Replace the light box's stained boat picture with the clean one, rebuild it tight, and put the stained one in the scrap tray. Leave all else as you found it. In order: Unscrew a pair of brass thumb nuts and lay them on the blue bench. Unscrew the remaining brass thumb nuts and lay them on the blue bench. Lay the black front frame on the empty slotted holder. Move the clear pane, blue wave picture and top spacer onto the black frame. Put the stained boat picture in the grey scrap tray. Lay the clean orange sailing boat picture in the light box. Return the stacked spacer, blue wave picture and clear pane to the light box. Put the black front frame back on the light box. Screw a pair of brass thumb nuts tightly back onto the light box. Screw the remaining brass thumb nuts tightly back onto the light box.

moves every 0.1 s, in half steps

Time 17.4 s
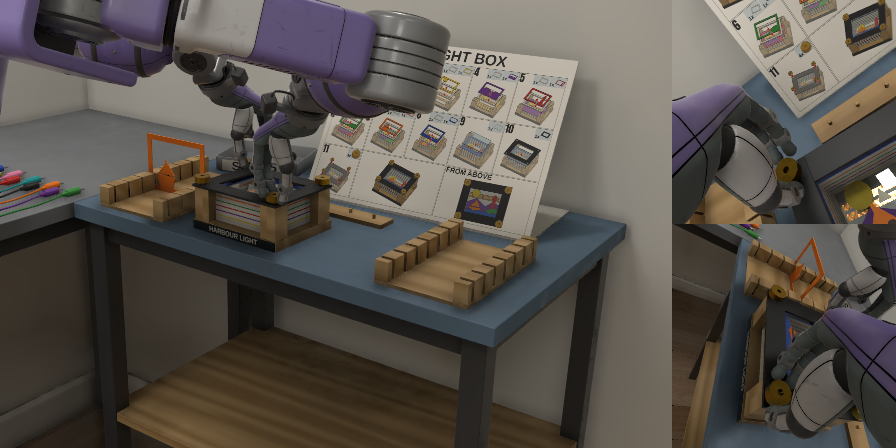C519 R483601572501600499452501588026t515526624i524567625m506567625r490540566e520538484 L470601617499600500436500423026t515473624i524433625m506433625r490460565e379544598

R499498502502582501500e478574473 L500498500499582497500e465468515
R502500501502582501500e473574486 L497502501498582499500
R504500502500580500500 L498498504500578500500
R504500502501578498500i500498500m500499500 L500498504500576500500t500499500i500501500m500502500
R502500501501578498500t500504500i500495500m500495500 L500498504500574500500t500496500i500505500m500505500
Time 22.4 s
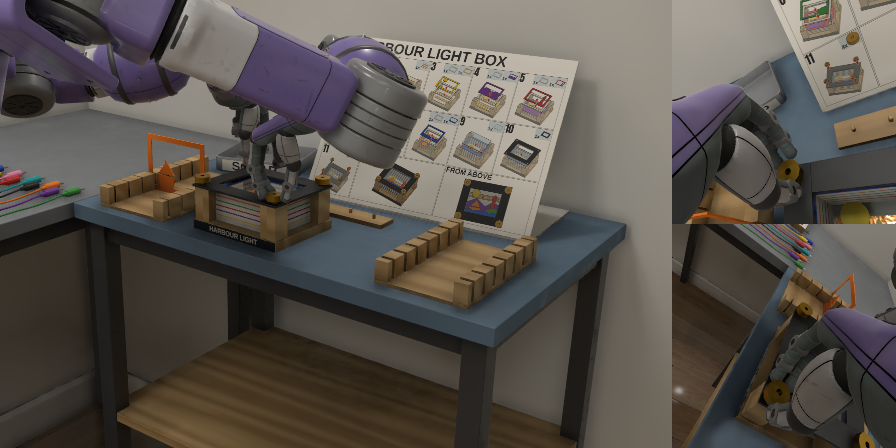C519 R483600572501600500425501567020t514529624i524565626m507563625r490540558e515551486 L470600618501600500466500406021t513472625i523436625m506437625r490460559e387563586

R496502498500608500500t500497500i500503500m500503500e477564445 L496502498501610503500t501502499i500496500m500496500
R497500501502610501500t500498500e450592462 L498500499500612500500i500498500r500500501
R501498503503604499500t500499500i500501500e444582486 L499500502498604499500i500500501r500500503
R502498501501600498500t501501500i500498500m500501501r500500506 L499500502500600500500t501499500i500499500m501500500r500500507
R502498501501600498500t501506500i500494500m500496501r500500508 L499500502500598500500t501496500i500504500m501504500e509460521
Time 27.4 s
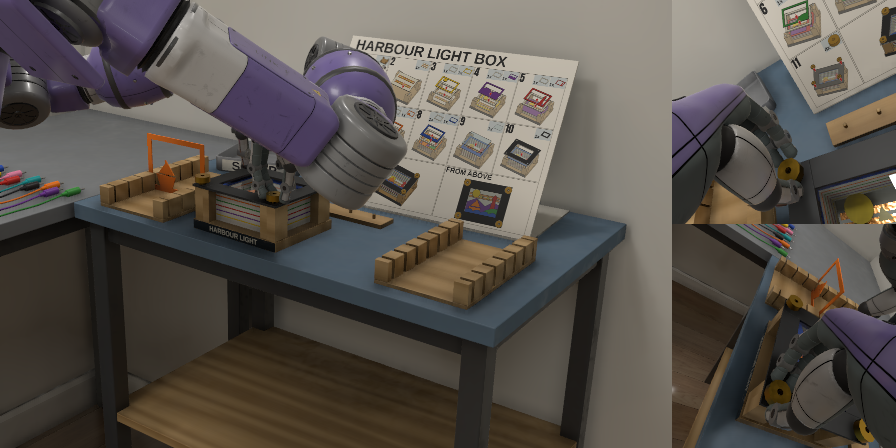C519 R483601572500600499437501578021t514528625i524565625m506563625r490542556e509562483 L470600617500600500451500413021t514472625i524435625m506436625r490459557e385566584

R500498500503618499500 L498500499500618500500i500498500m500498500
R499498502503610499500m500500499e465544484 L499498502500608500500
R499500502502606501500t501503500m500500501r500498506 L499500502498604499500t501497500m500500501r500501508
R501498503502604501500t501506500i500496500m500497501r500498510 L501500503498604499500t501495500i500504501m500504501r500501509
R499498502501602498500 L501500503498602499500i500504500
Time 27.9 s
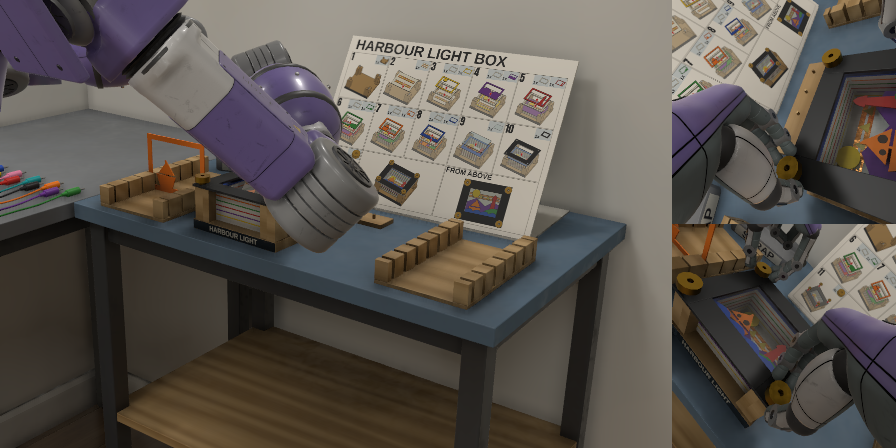C519 R483601572499600499531501595022t515528625i523567625m506564625r490540562e500573481 L470601617499600500400499494022t515471625i524434625m506434626r490460563e377557592

R500498500501588498500t500501500i500496500 L502498501499588497500t500499500i500505500m500504500
R499498502501556498500t501504499i500501500m500499499r500500501 L503498499499556497500t500495499i500502499m500501499
R499500502499510497500t502508498i500499500m500497499r500500499 L500498500500510500500t500490497i499503498m500502498r500500498e504492505
R499500502499454497500t503513497i500497499m500496498r500500497 L498500499500454500500t501486496i499504498m500503498r500500497e464516499
R500498500500416500500t503514496m500495498 L500500500500416500500t501488496e447536490
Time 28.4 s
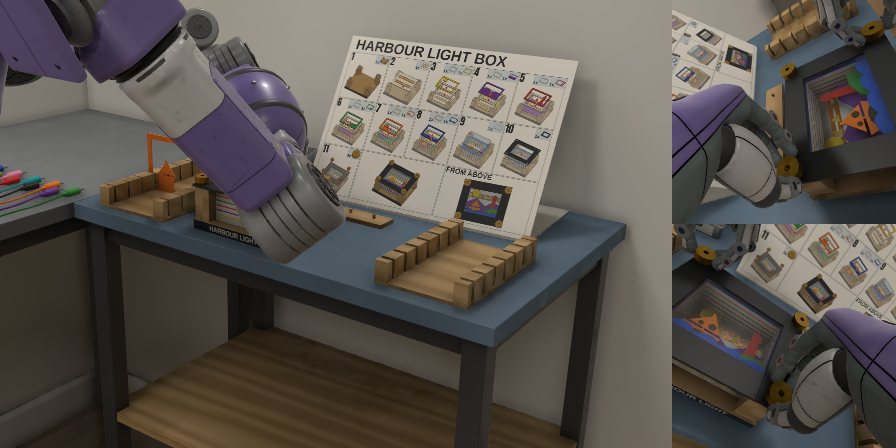C519 R483601572500600499556500583018t514530625i523563625m506561625r490540565e495577485 L470601617500600500402500522017t514468624i524435625m506437625r490460564e381555593

R500498500500400500500i500496499m500495498r500500497 L501498498498402499500t502488497i499506499m500505499r500500497
R499498502500398500500t500512497r500500497 L503498499498400499500t502489497m500505498r500500497
R499498502501392503500i499495498 L503498499501394498500
R499498502501388503500r500500497 L502498501501388498500r500500497
R500498500501386503500r500500497 L502498501500384500500
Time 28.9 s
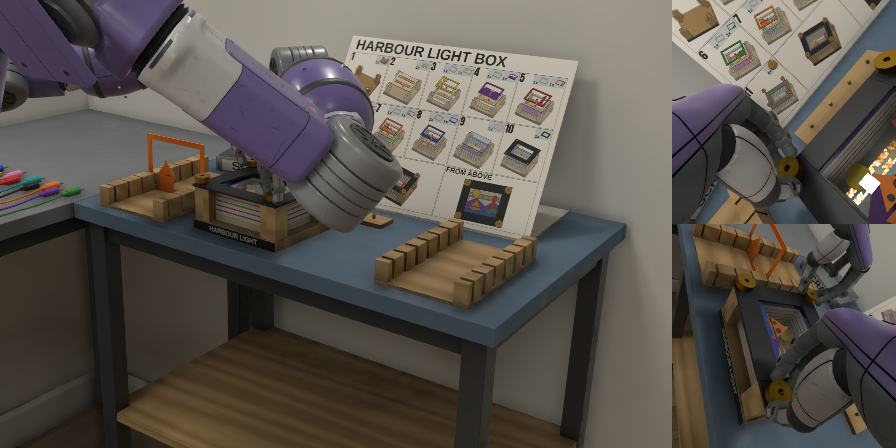C519 R483601572501600499466501594017t515531624i524563625m506561625r490540561e509564479 L470601617500600499425500434017t514468624i524436625m506437625r490459560e378564588

R500498500499386502500 L501498503500382500500
R499498502501398503500t500507498i500497499m500497499r500500499 L501498503502398501500t502493498i500503499m500502499
R497498501502436501500t500501500i500499500m500499500r500500501 L501498503502436501500t500498500i500501500m500501500r500500501
R498498499500492500500t500499500i499500500m500501500r500500502 L500498500502490501500t501500500i500499500m500499500
R499500497500554500500t499498500i500501500m500501500 L500500500502552501500t501501500i500497500m500498500
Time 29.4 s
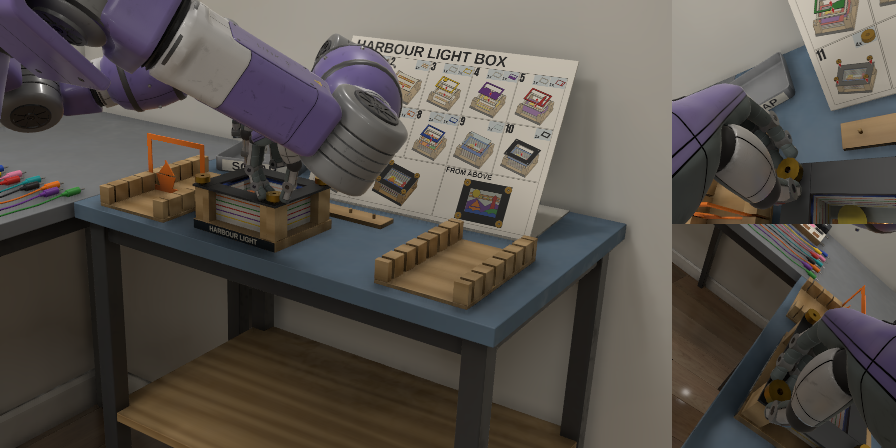C519 R483600572500600500415500553019t515530625i524565625m506562625r490540559e509559490 L470600617501600500482500402019t513471625i524436625m506437625r490459559e391568581

R499500497500596500500t499498500i500502500m500502500 L500500500501598503500t501501499i500497500m500497500
R498500499500612500500t500497500i500503500m500502500e484542441 L498500499501614503500t500501499i500496500m500497500e422474540
R499500502500614500500m500501499 L498500499500616500500t500502499m500497500
R500500500503614499500i500500499m500501499e457554482 L499502502498612499500t500501500i500499500m500499500
R500498500503606499500t500503500i500500501m500499500r500500506 L499500502498604499500t501499500i500501500r500500507
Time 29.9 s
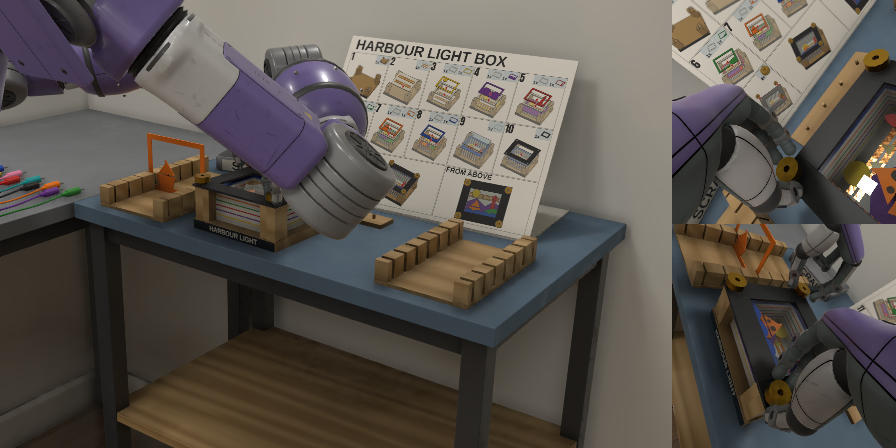C519 R483601572500600499494501600025t515526625i523567625m506565625r490540560e505569478 L470601617499600500409500458025t514473624i524432625m506433625r490459560e376561590

R500500500501604498500t500506500i500497501m500497501 L499500502500604500500t501496500i500505500m500504500
R499500502501602498500 L498500504500602500500r500500505
R499498502501590498500t500502500i500494500 L501498503498590499500t500496500i500505500m500504500
R500498500501558498500t502506498i500498499m500499499r500500499 L502498501499556497500t500499500i500501500m499500500
R500500500499512497500t502504499i500497500r499500500 L501500498501510498500t501495499i499503499m500501500r500500498
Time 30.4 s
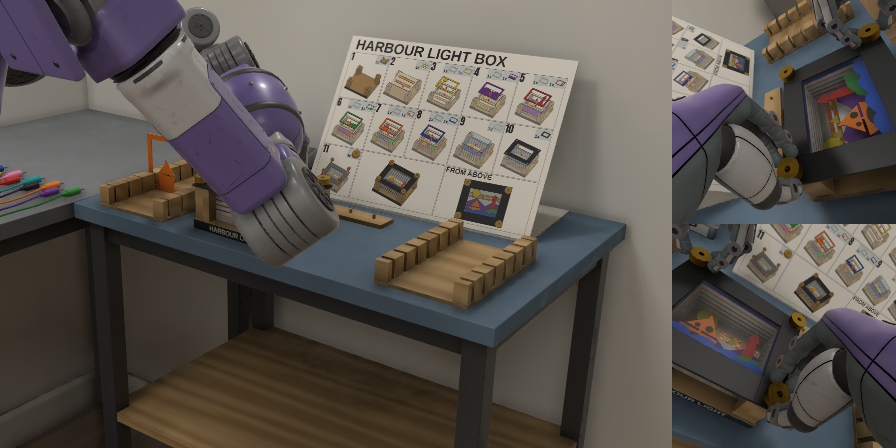C519 R483600572500600500566500575019t513528625i523563626m506562626r490540566e491579487 L470600618501600500406501534019t515470624i524436626m506436625r490460566e385554593

R499500502498456499500t503505499r499500500 L499500497500456500500t501490497i499504498m500502498r500500497
R499500502500416500500i500499500 L500500500499416502500t501493498i499503499m500502499e451534490
R500500500500400500500t502508498i500498499m500498499r501500499 L500500500500402500500t502492498i499505499m500504499r500500497
R501500498500398500500t500512497i499496498m500496499r501500497 L500498500501398498500t502492498r500500497
R500500500499394502500t499513496i499494498m500495498 L500500500501394498500t502491498i499506499m500505499
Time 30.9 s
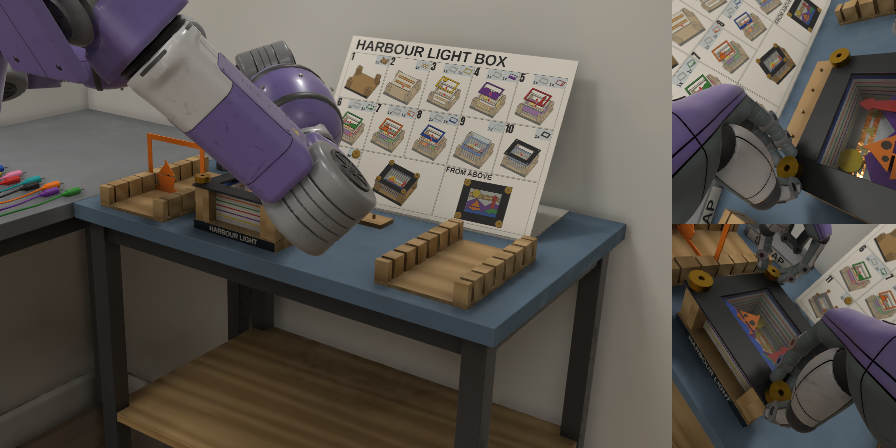C519 R483601572501600499506501600017t516530625i524563626m506562625r490540565e503571479 L470601617500600500405500468017t514468624i524436626m506436625r490460562e376561590

R500500500501388503500r500500497 L502500501498388499500t502490497i499507498m500505498r500500497
R502498501501382503500m500494498r500500497 L502500501498384499500
R502498501501380503500t499511497i499494498 L502500501500380500500i499506498r500499497
R502498501501400503500t499506498i499496499m500497499r500500499 L499500502500398500500t501494498i500503499m500502499r500500499
R500498500502442501500t500501500i500499500m500499500r500500502 L500498500502440501500t500499500i500499500m500500501r500500501
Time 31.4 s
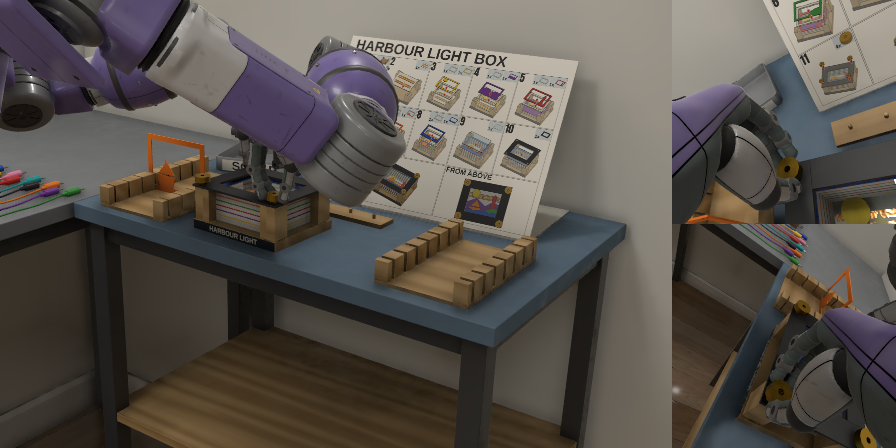C519 R483601572500600500419500558017t515531624i524564625m506562625r490540561e509561488 L470601617501600499477500403017t514470624i524437625m506438624r490459558e390568581

R500498500500498500500t500499500i500501500m500501500 L500498500501498503500t500501500i500498500m500498500
R500500500498560499500t500498500i500501500m500502500 L500500500501562503500t501501500i500497500m500497500r500500502e450492526
R500500500498602499500t500498500i500502500m500502500 L500502500499604502500t501501500i500497501m500497500
R498500499500616500500t500497500i500502500m500503500 L498500499500618500500t500502500i500496500m500497500
R498500499502616501500 L498498499500618500500t500501500i500498500m500499500
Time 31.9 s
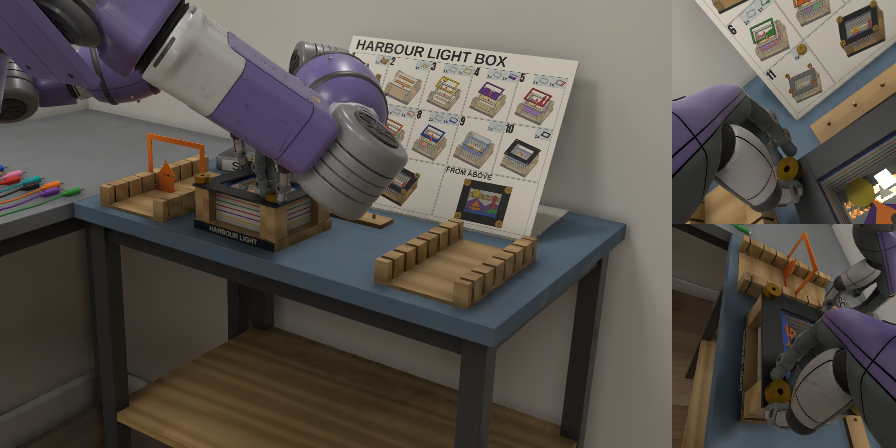C519 R483600572501600499459501591023t515528625i524566626m506565625r490540563e509564480 L470601617499600500430500429024t514472624i524433626m506434625r490459560e380565586

R500500500503610499500 L499500502500612500500
R499500502501608498500t500504500i500495500m501497500r500500503 L501500503498608499500t501497500i500503500m500502500r500501506
R499500502500606500500t500505499i499497499m500499499 L501500503498604499500t501495500i500505500m500504500e519456524
R500500500500604500500t500509498i499495499m500497499r500500501 L501498503499602497500i500505500r500500505
R500500500500578500500t501512496i499496498m500496498r500500497 L502498501499578497500t501500500i500501500m500499500
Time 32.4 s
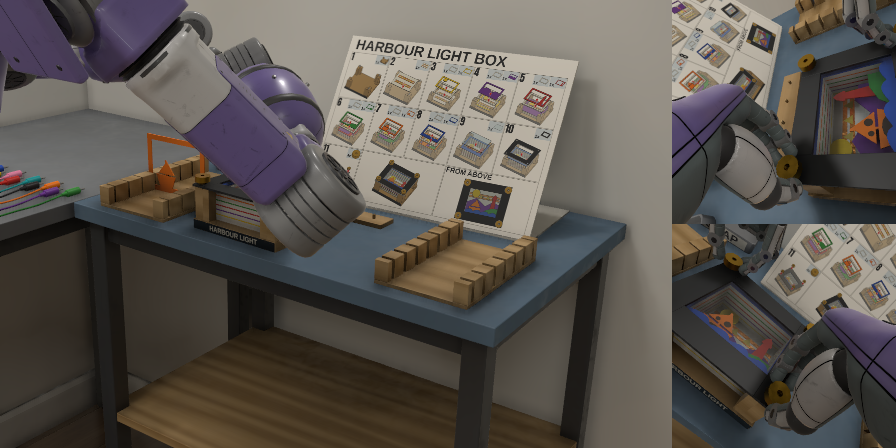C519 R483600572500600500553500585020t515529624i523564625m506564624r490540565e497575484 L470601618499600501402499518019t515470624i524435626m506436625r490460566e381555593

R500500500499544497500i499495499 L501498498498542499500t500497499i499502499m500501499r500499499
R500500500499492497500t503511497r500500497 L501500498500492500500t500492498i499504499m500502499r500500497
R502500501498440499500r500500497 L500500500500440500500t500489497i499505498m500504498e459528492
R502500501497408501500 L498500499500408500500r500500497
R500502500497396501500r500500497 L500500500498398499500i499505499m500505499r500500497e461538484
